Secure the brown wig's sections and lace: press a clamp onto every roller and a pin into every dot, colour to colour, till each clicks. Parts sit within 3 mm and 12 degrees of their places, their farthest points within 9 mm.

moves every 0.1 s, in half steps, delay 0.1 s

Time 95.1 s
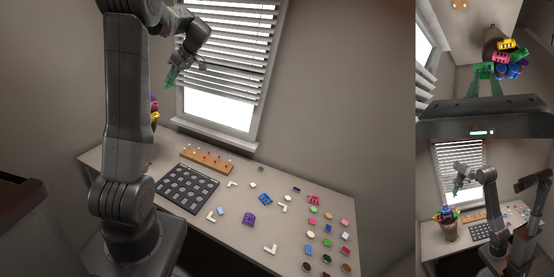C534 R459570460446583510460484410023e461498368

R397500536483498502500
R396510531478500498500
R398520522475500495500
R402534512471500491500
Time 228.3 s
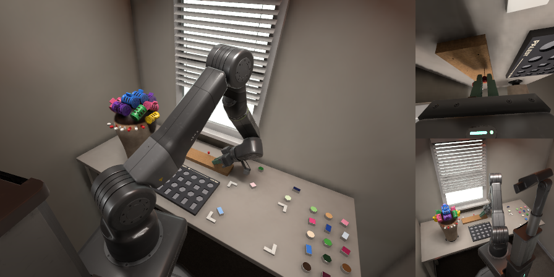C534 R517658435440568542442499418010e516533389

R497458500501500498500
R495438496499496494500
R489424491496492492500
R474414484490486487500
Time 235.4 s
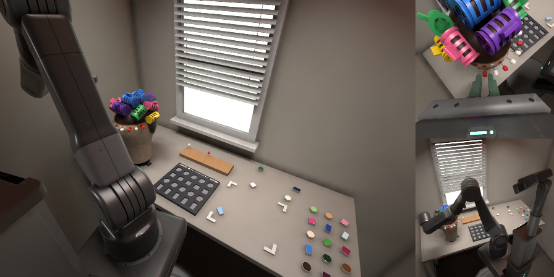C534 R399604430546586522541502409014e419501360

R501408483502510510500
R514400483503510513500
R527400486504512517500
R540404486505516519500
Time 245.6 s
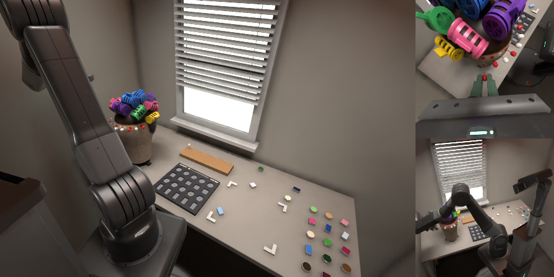C534 R393607437551586508515500401010e411508370

hold
hold
R504498498
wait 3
R512502502
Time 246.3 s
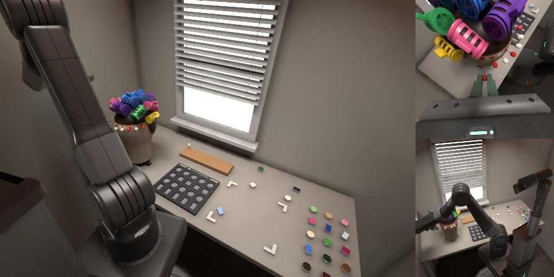C534 R394607437551586508515500401010e411508370

R522504502500502500500
R526504503
R526504503
R524504502
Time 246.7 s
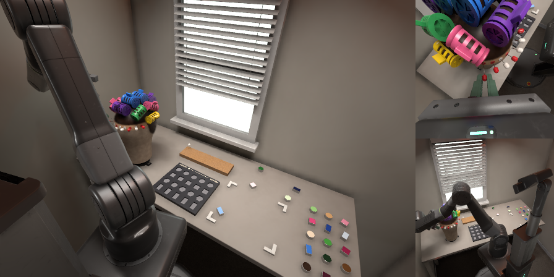C534 R398608438551586507515500401010e412508370

R524504502
R524504502
R524504502
R520502501
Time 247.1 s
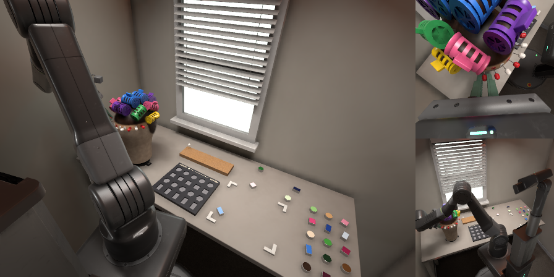C534 R401608438550586508515500401010e414507371

hold
hold
R520504501
R522504502
hold
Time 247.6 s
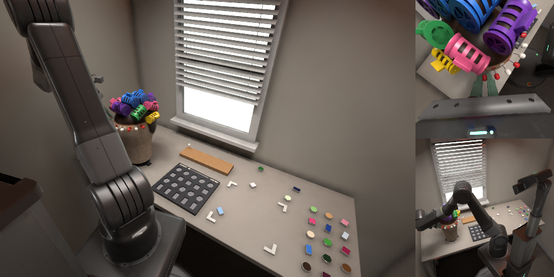C534 R401608438549587508515500401010e415506370

hold
hold
R510502501500500497500
R501500498501500498510
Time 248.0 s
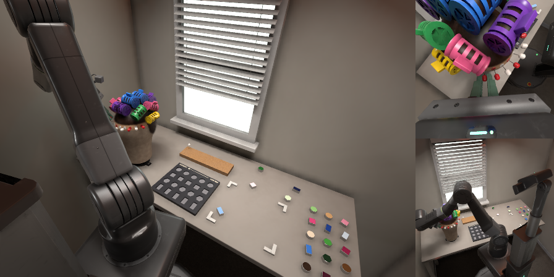C534 R401608438549587508515500401010e415506370

R500498500501500498504
hold
R503498500
hold
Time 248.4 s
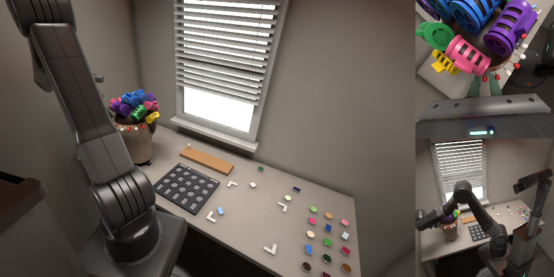C534 R401608439550586508515500401020e415507370

hold
R498498499
R487490497
R473476495500500500514
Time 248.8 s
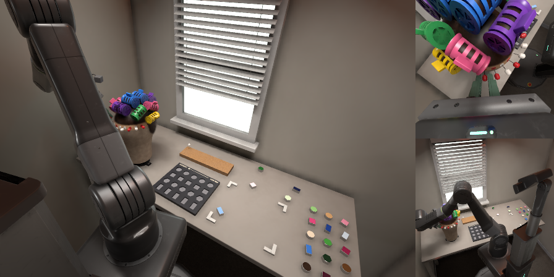C534 R400608438550586508515500401014e414507370

R467452499502502504500
R469432506504506508500
R482414516506510515500
R494406526507514519500
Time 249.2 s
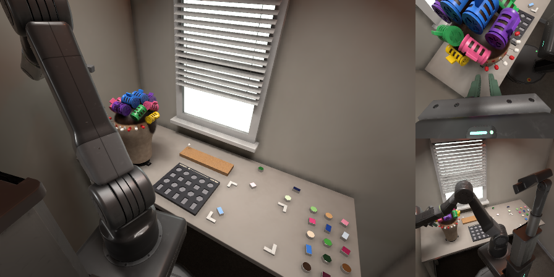C534 R393596439547588508512503401028e415506368

R513402531509516523500
R526406532511518525500
R543412530511520527500
R554418529511520527500
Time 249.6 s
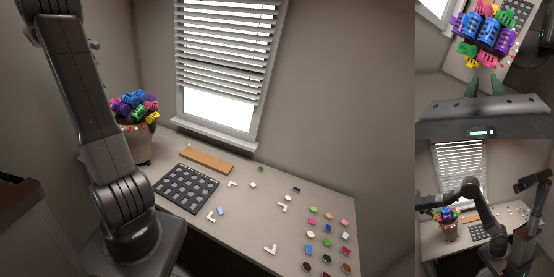C534 R397576446532594510498511401028e424501364

R567426529512520526500
R575438526512520526500
R586454522511520527500
R593466520513520529500
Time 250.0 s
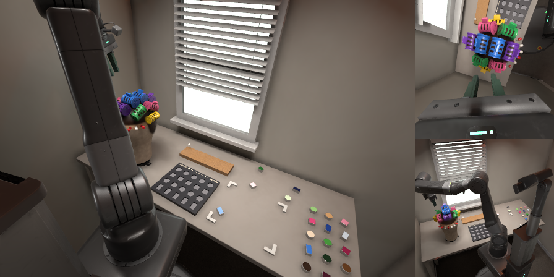C534 R411561452514598515480517404028e436497359

R598484517513520529500
R598500514513520529500
R598518511512520526500
R596532510511520525500
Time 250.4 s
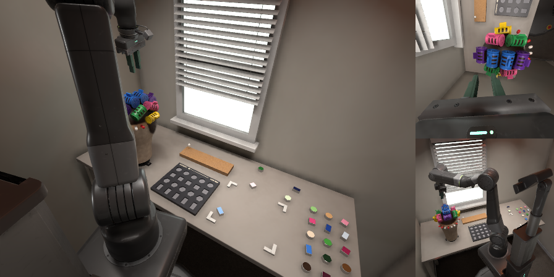C534 R432559456495597523462520410028e446494352

R589546509511518525500
R583556509511516522500
R577564507509516520500
R572572508509516520500
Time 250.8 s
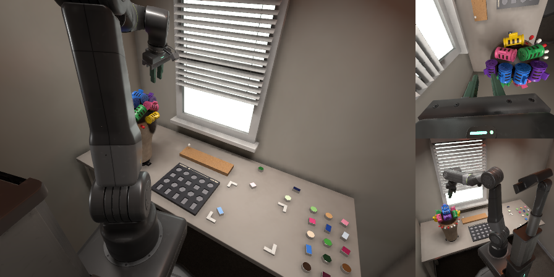C534 R451570458482593532447518417028e452493349

R566578508510514519500
R562582507509514518500
R556586508509514518500
R550590508509514518500
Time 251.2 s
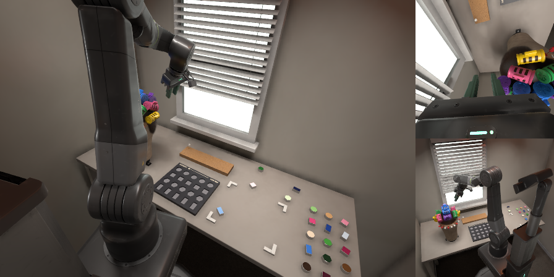C534 R465587460472587541436515425028e456494355

R545592509507512516500
R541592510507512516500
R538594511507512516500
R534596510507512516500
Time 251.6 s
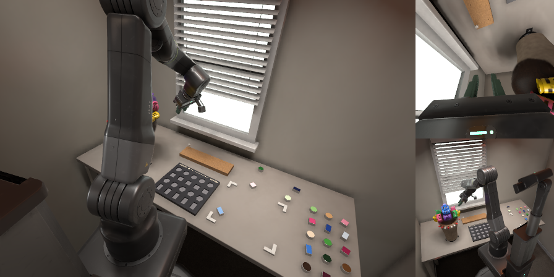C534 R475608462465580549427510432028e463498368

R528598510506512515500
R525598510506512515500
R521598509507510514500
R518596510505508512500
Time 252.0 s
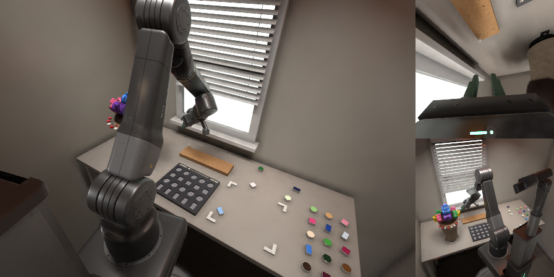C534 R481629465461574555421504439028e474507384

R512586507505506509500
R506572505503506505500
R502550501502504504500
R500530500502502504500
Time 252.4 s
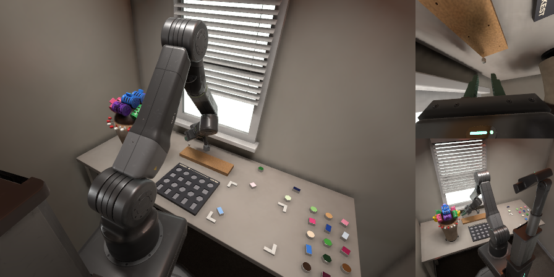C534 R483647467459570559418501443028e485520397

R500514500
hold
hold
hold
hold
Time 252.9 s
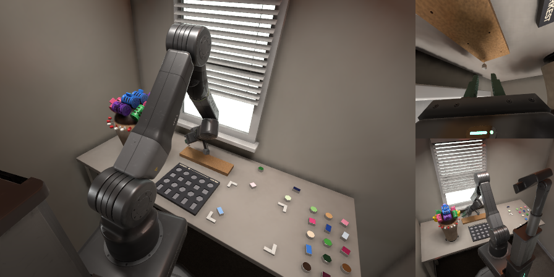C534 R483650467459569560418500443028e488523400

hold
R498498499
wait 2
R496514499
R496530499
R497534500
R498528499
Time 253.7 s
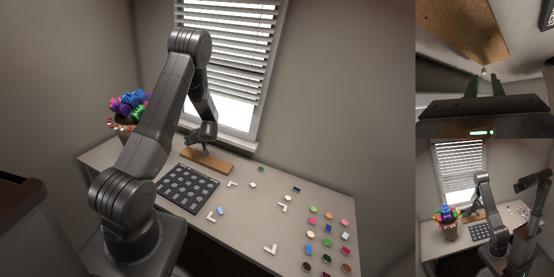C534 R483654467459569560418500443028e488525402

R500516497
hold
hold
R498498499500500500472
hold
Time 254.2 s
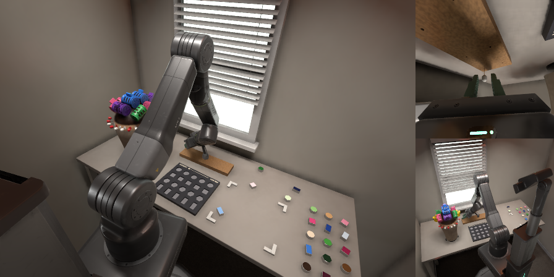C534 R483658467459568560418500443028e490528404

hold
hold
hold
hold
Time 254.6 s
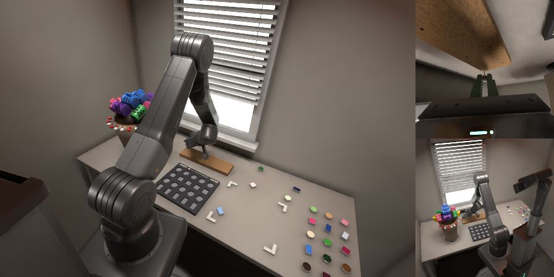C534 R483658467459568560418500443010e490528404

R498496499
R498480499
R498458499
R498438496501496498500
R498424496504492495500
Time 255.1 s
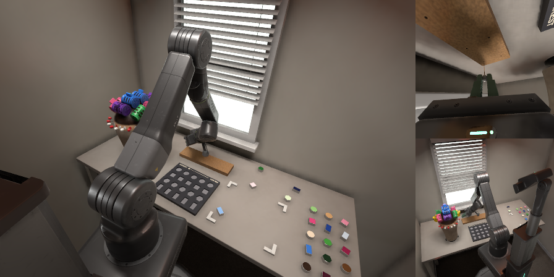C534 R483652467459568560418500443010e488525402

R495408493506486492500
R492396491506480489500
R486392488504474485500
R481394489501472483500
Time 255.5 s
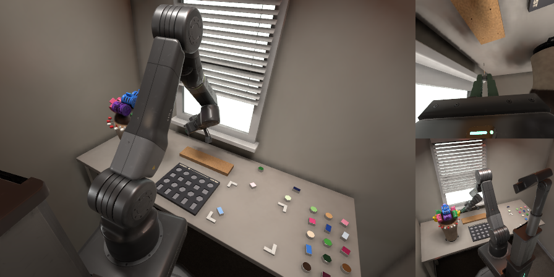C534 R482631465456569557426508434010e481513390

R475396490498472480500
R473400488498472477500
R469404490496472473500
R464406493496474471500
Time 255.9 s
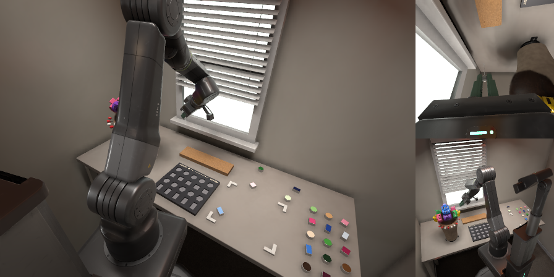C534 R477609463456577547443517419010e470502376

R458408494497478469500
R454410496500480469500
R447412498501482467500
R440416500503484469500
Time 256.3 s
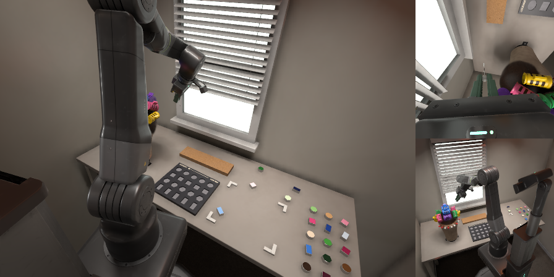C534 R467590463469586539463527411010e460496363

R435420503504486470500
R429424504506488471500
R421432507510490472500
R414440506510490475500
